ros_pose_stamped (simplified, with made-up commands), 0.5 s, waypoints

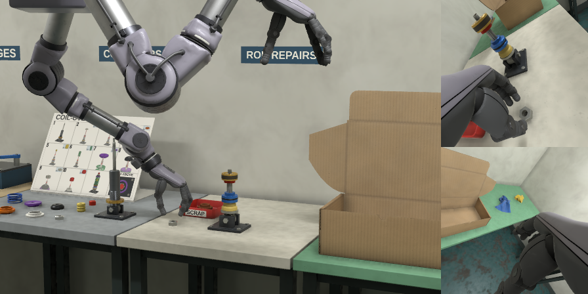R 479 -199 1263, 0 0 -100, 100 0 0, 96, tips 15 -12 123, 26 105 124, 5 106 125, -16 106 122, -40 102 103. L 258 390 820, 0 0 -100, -99 13 0, 34, tips 15 -22 124, 23 -71 125, 5 -72 125, -13 -72 121, -33 -72 109. Base. Camera 182 -1601 1286, 11 98 -14, 99 -11 0
right_pose: {position: {x: 0.4794, y: -0.1989, z: 1.2625}, orientation: {x: 0.707, y: 0.707, z: 0.000, w: 0.000}}
right_gripper: {position: 0.0960}
right_thumb: {thumb_x: 0.0150, thumb_y: -0.0120, thumb_z: 0.1231}
right_index: {index_x: 0.0259, index_y: 0.1054, index_z: 0.1244}
right_middle: {middle_x: 0.0050, middle_y: 0.1063, middle_z: 0.1253}
right_ring: {ring_x: -0.0161, ring_y: 0.1062, ring_z: 0.1217}
right_little: {little_x: -0.0397, little_y: 0.1020, little_z: 0.1032}
left_pose: {position: {x: 0.2580, y: 0.3900, z: 0.8201}, orientation: {x: 0.660, y: -0.751, z: 0.002, w: 0.001}}
left_gripper: {position: 0.0340}
left_thumb: {thumb_x: 0.0150, thumb_y: -0.0223, thumb_z: 0.1240}
left_index: {index_x: 0.0226, index_y: -0.0711, index_z: 0.1254}
left_middle: {middle_x: 0.0050, middle_y: -0.0715, middle_z: 0.1248}
left_ring: {ring_x: -0.0130, ring_y: -0.0716, ring_z: 0.1214}
left_little: {little_x: -0.0334, little_y: -0.0725, little_z: 0.1093}
base: {forward: 0.0000, left: 0.0000, turn_left: 0.000}

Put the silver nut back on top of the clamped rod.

left_pose: {position: {x: 0.2570, y: 0.3900, z: 0.8056}, orientation: {x: 0.656, y: -0.755, z: -0.001, w: 0.000}}
left_gripper: {position: 0.0345}
left_thumb: {thumb_x: 0.0143, thumb_y: -0.0216, thumb_z: 0.1244}
left_index: {index_x: 0.0226, index_y: -0.0692, index_z: 0.1254}
left_middle: {middle_x: 0.0050, middle_y: -0.0716, middle_z: 0.1248}
left_ring: {ring_x: -0.0130, ring_y: -0.0706, ring_z: 0.1214}
left_little: {little_x: -0.0334, little_y: -0.0723, little_z: 0.1093}
base: {forward: -0.0001, left: 0.0002, turn_left: 0.000}
